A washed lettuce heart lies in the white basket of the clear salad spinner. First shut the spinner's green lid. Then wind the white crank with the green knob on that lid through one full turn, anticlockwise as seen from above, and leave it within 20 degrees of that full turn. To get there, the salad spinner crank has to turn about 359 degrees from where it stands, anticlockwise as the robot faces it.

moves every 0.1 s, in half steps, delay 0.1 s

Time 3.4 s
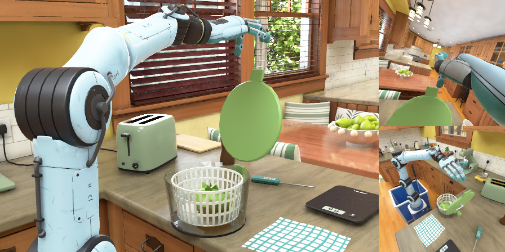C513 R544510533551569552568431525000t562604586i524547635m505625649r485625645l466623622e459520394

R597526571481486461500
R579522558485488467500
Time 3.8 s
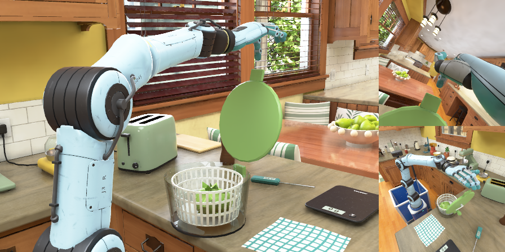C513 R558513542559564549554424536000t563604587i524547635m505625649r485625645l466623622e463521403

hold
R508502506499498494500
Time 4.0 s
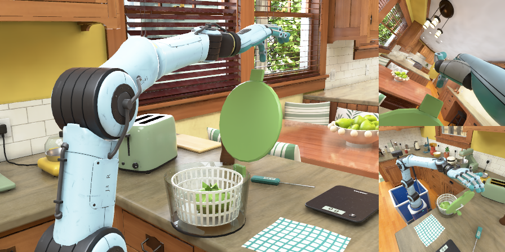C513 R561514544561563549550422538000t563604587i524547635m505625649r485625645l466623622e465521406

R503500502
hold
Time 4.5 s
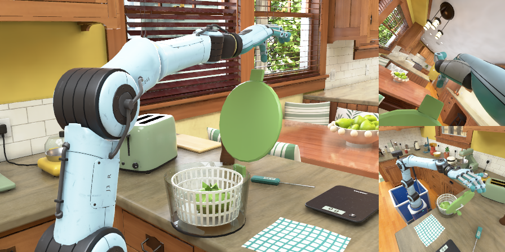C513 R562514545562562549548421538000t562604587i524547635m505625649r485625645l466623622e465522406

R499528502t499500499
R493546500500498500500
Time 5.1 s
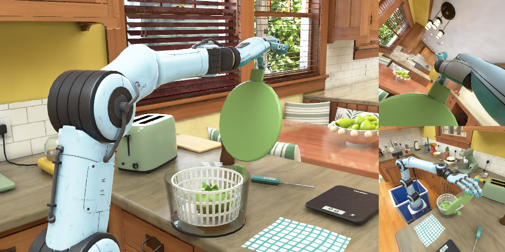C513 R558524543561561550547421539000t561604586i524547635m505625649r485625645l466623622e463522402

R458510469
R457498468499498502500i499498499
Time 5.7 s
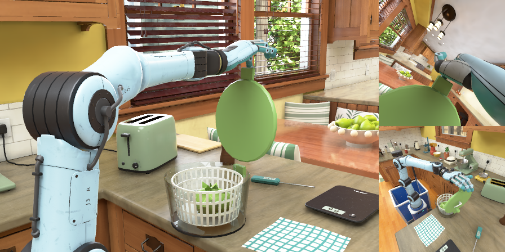C513 R547524535559562551547422540000t563604587i524545635m505625649r485625645l466623622e458522391

R408496429496492502500i500498498
R396506418496490502500i500502499
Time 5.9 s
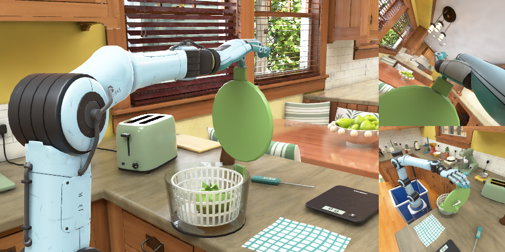C513 R540523530558562552546422542000t563604587i524544634m505625649r485625645l466623622e455522384

R387518414498490503500t499500500i500505500
R388532412496490505500i501506501
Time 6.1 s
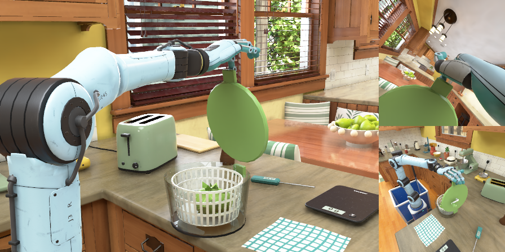C513 R534524525557563553546422543000t563604586i524546634m505625649r485625645l466623622e453522380

R390546414496490505500i501505502
R392560418495488504500t499500500i501501502e494524381
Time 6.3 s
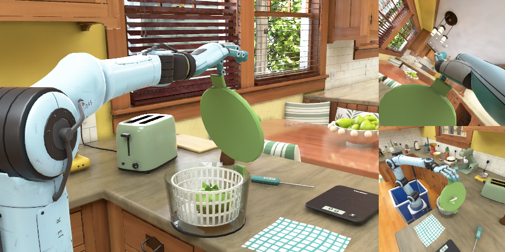C513 R522527517554563555545423545000t562604586i525552636m505625649r485625645l466623622e450525365

R397572421495488504500i499495500
R403584426495488504500i499493499
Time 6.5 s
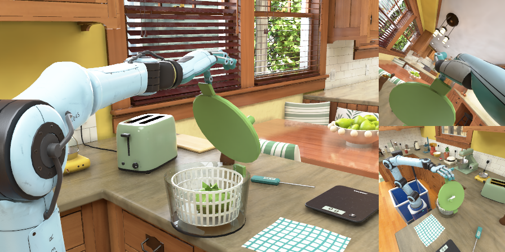C513 R513533510553564556544423547000t561604586i524551637m505625649r485625645l466623622e450527355

R410594431494488505500t499500499i499492498
R418606437494488505500i500492496
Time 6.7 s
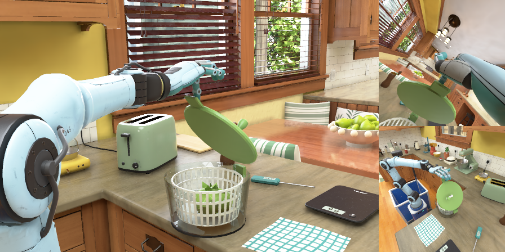C513 R506540504550565557543424549000t561604586i524546637m505625649r485625645l466623622e451530347

R426616443494488505500t501500501i500494496
R435624450495488504500t502500501i500499497
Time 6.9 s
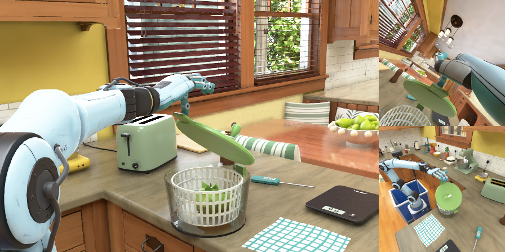C513 R499548500548566558542425551000t560604586i523541634m505625649r485625645l466623622e454534340

R442630457496488505500i501507501
R453626466495490504500
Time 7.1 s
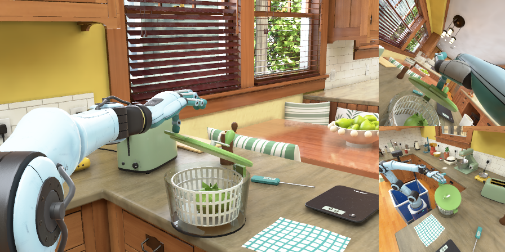C513 R495556497546566559541425552000t562604587i523542633m505625649r485625645l466623622e455535337

R465618474495490504500i501505503
R476598482i500501501
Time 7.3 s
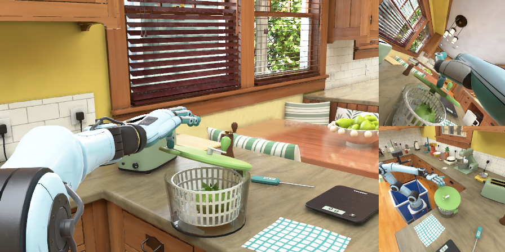C513 R491568494544567559540426555000t562604587i524548635m505625649r485625645l466623622e459539332

R486580489498494503500i500499500
R492560494498496503500
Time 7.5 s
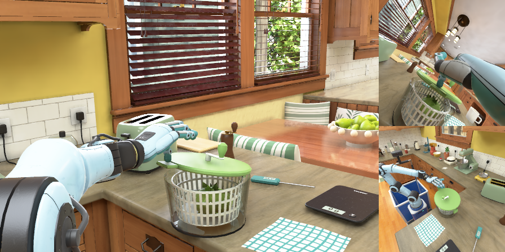C513 R489576492542568560539427556000t562604587i524548635m505625649r485625645l466623622e460541332

R495544496
R497532498
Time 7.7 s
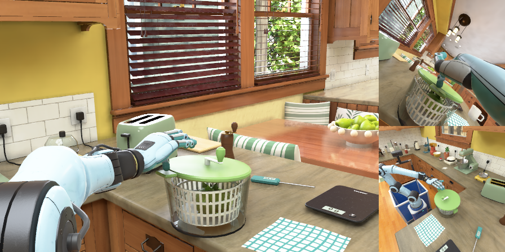C513 R489579492542568560539427556000t562604587i524547635m505625649r485625645l466623622e460541332

R498522499499498502500
R498514499
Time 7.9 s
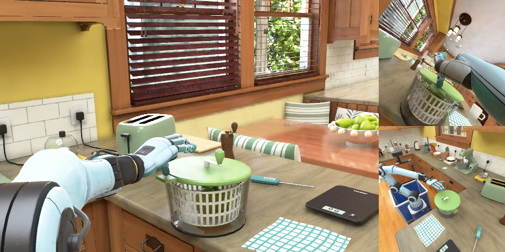C513 R488581492541569560539427557000t562604587i524547635m505625649r485625645l466623622e460541332

R498510499t499500500
R498510499498498499500
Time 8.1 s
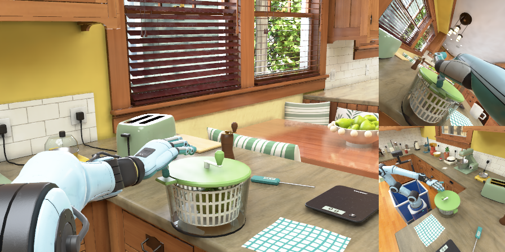C513 R488582492540569560539428557000t562604587i524547635m505625649r485625645l466623622e460542332

R498510499
R500510500t499500499
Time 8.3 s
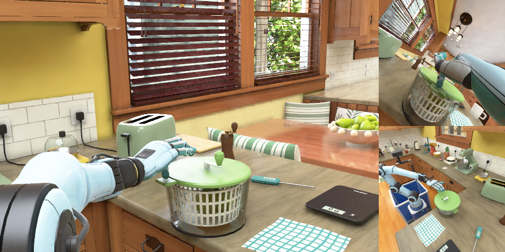C513 R488583492540569560539428557000t561604587i524547635m505625649r485625645l466623622e460542332

R500508500
R500506500t499500499
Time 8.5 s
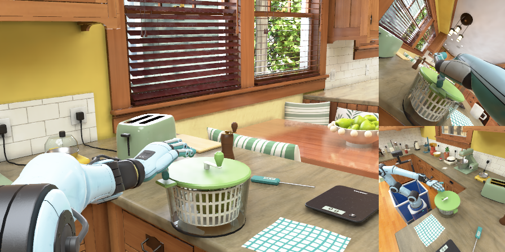C513 R488584492540569560538428558000t561604586i524547635m505625649r485625645l466623622e459542332

hold
Rt502500501
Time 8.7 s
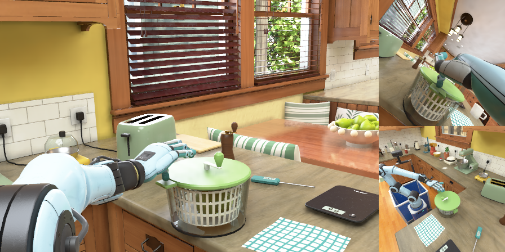C513 R488585492540569560538428558000t561604586i524547635m505625649r485625645l466623622e459542332

Ri500500501
Ri500499501
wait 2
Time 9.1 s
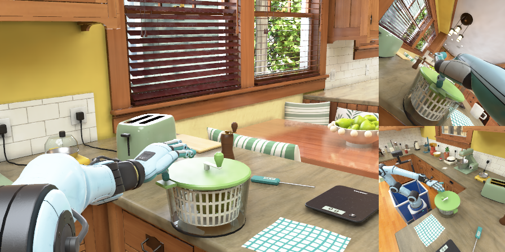C513 R488584492540569560538428558000t562604587i524547636m505625649r485625645l466623622e459542332

R500490500
R502472501500502500500i500500499
R510444503503506500500
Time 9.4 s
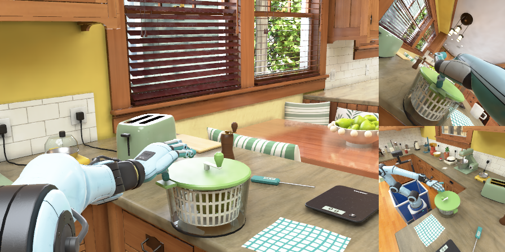C513 R488584492540569560538428558000t562604587i524547636m505625649r485625645l466623622e459542332

R521420505503510500500
R544408510504512498500
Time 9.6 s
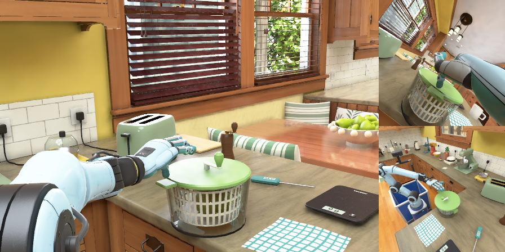C513 R489581492541569559539428557000t562604587i524547635m505625649r485625645l466623622e460541332

R571414518502514497500
R591434522502516497500t499500500
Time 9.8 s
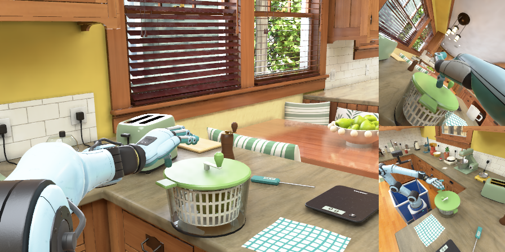C513 R491574492543569559541427555000t562604587i524547635m505625649r485625645l466623622e458540332

R599458524502516497500
R592480521504514498500
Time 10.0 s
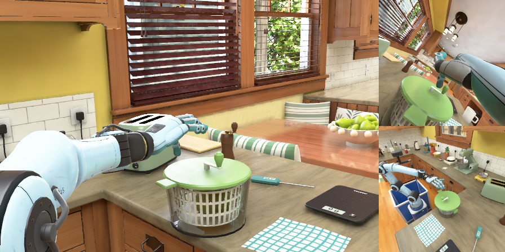C513 R498567494546568557542427553000t562604587i524547635m505625649r485625645l466623622e453538335

R577496517502512497500
R553504512t499500499
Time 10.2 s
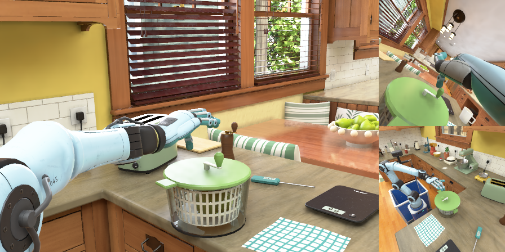C513 R508565496548568556545426551000t562604587i524547635m505625649r485625645l466623622e446536342

hold
hold
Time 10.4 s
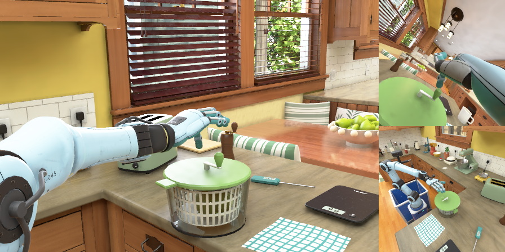C513 R512565497550567555545426550000t561605586i524547635m505625649r485625645l466623622e445536344

Rt501500501
R501500498t502500501
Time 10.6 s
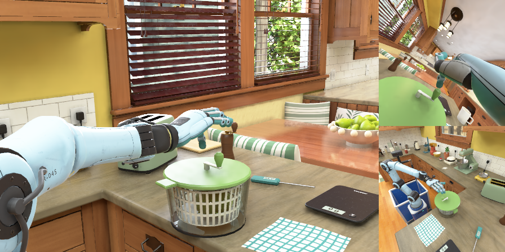C513 R513566497550567555545426549000t561604586i524547635m505625649r485625645l466623622e445536344

hold
hold
R500512500
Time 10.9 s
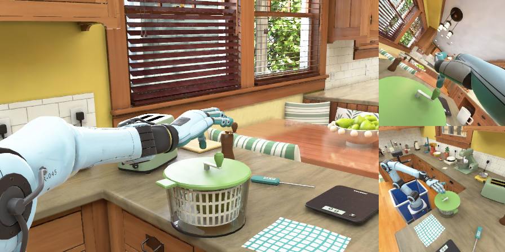C513 R513566497551567555545426549000t562604587i524547635m505625649r485625645l466623622e445536344

R500530500e501498506
R507544500e497500510
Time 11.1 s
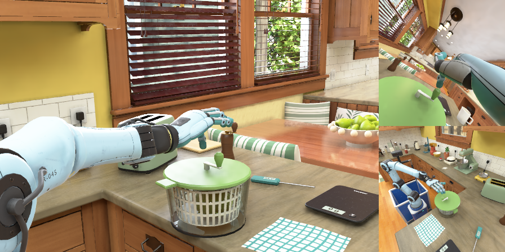C513 R513566497551567555545426549000t563604587i524547635m505625649r485625645l466623622e445536344

R517550500e493502517
R527542500e485504521
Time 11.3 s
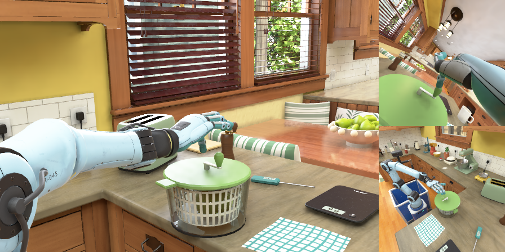C513 R514570497551567555545425549000t563604587i524547635m505625649r485625645l466623622e444536346

R534528501
R536512505t499500500
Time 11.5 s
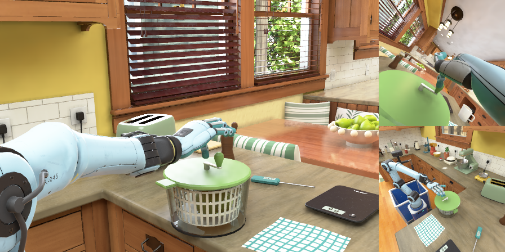C513 R516574497551567555545425549000t563604587i524547635m505625649r485625645l466623622e443536347

R540504510
R545502520
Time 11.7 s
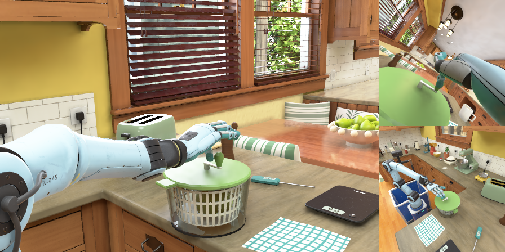C513 R519574498551567555545426549000t562604587i524547635m505625649r485625645l466623622e441536350

R549500531
R547500547t499500500i500501501
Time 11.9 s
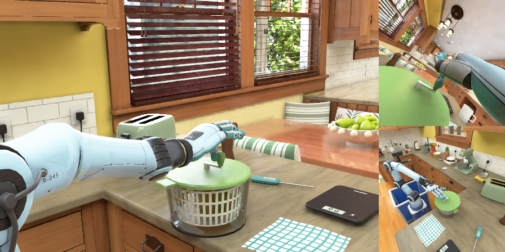C513 R522575499550567555545426549000t562604587i524547635m505625649r485625645l466623622e441536354

R541500563t499500499
R527500575t499500499i500501502
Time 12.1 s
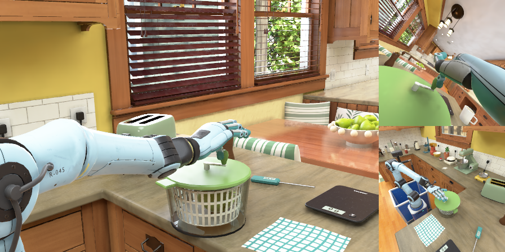C513 R526574503550567554545426549000t561604587i524547635m505625649r485625645l466623622e443535359

R509500582503502500500
R488500580t501500501
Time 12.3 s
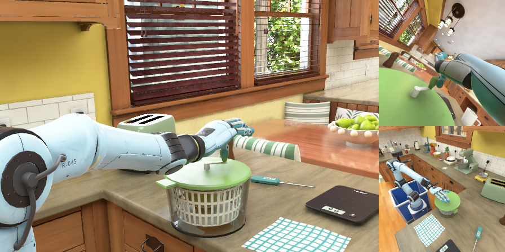C513 R529574509550567554545426549000t561604586i524547636m505625649r485625645l466623622e446533365

R467500578t502500501i500500499
R450500565i500500498
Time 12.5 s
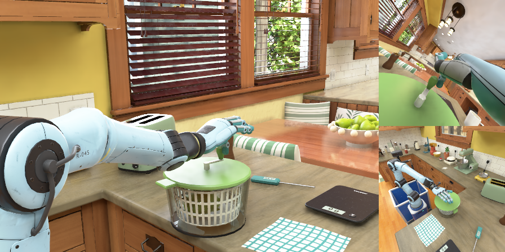C513 R528574516551567554546426549000t561604586i524547637m505625649r485625645l466623622e450531370

R435500551i500501498
R425500531i500500498
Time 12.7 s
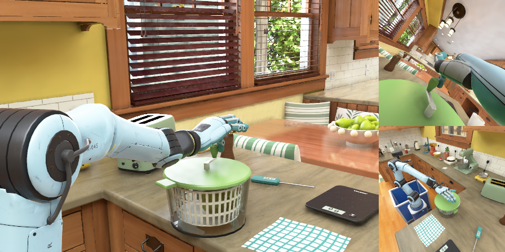C513 R524574521551567554546425548000t562604587i524547635m505625649r485625645l466623622e452531373

R418500514i500500499e519488491
R417500491i500499501
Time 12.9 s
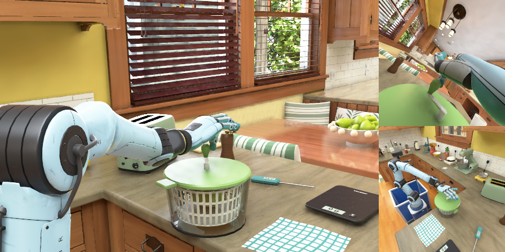C513 R518574524551566555546425548000t563604587i524547634m505625649r485625645l466623622e454530373

R423500470i500499502
R434500451i500497501
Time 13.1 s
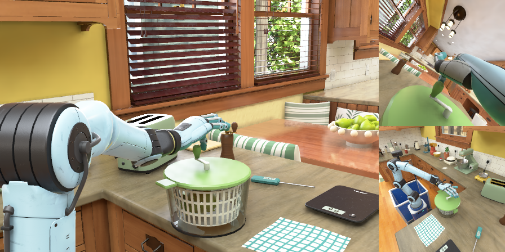C513 R511574523551566555545425548000t563604587i524548635m505625649r485625645l466623622e455529370

R448500436i499498501
R466500428i500498500
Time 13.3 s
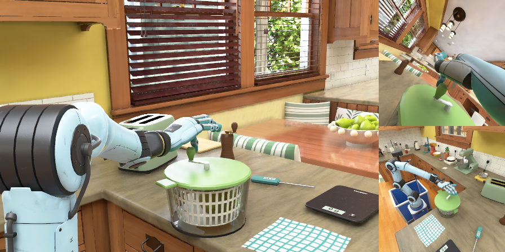C513 R505574519551566555545425548000t563604587i524546636m505625649r485625645l466623622e456530364

R485500419t499500500i500500499
R508502419i500501499
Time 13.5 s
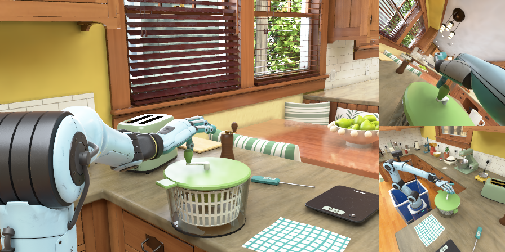C513 R503574513551566555545425548000t563604587i523546637m505625649r485625645l466623622e456532357

R525500422i500504500
R546500432i500505500
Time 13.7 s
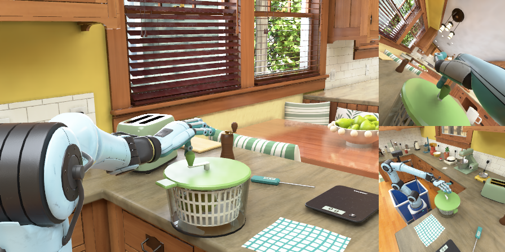C513 R503574508551566555545425548000t562604587i523547636m505625649r485625645l466623622e455533354

R560498445t499500499i500504499
R569500461i501501499
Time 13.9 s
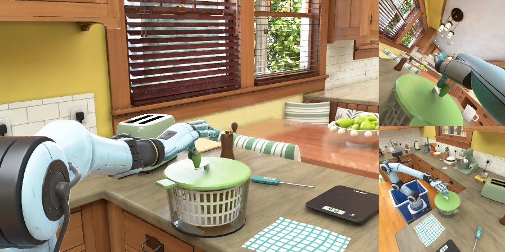C513 R507574501551566555545425548000t562604587i523550636m505625649r485625645l466623622e450536346

R568500478t499500499i500496499
R559500491i500493499
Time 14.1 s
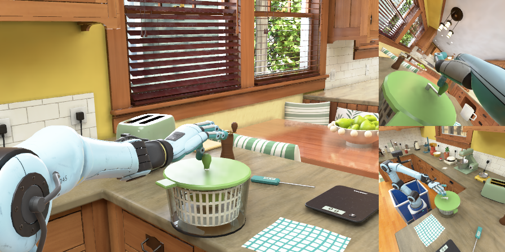C513 R512574498551566555545425548000t561604586i524551635m505625649r485625645l466623622e445537346

R546500499t501500501i499493498
R529488501t502500501i500493498
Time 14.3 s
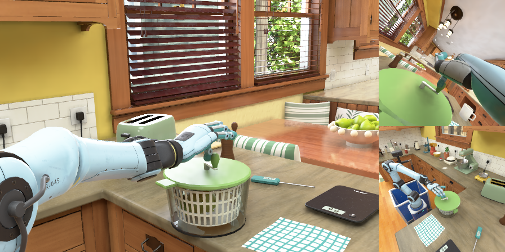C513 R516575498551566555545425548000t560604585i524547635m505625649r485625645l466623622e443537347

R512472501i499497501
R498454499t501501501i500503504
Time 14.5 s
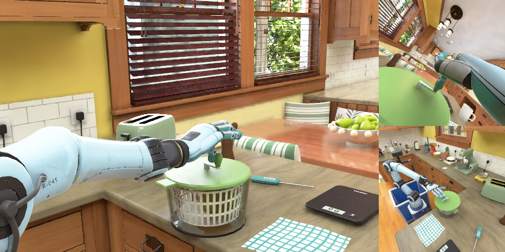C513 R519574498551567555545425549000t562604586i523542633m505625649r485625645l466623622e442537349

R491440498i501505503
R490446497i500505500
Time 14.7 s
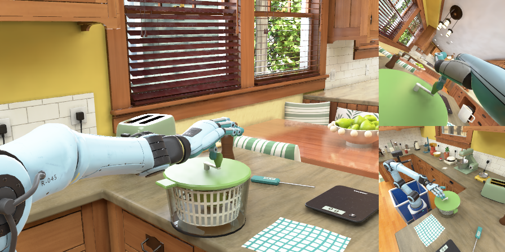C513 R519571498551566555546425548000t562604587i523542635m505625649r485625645l466623622e441537349

R494464498
hold
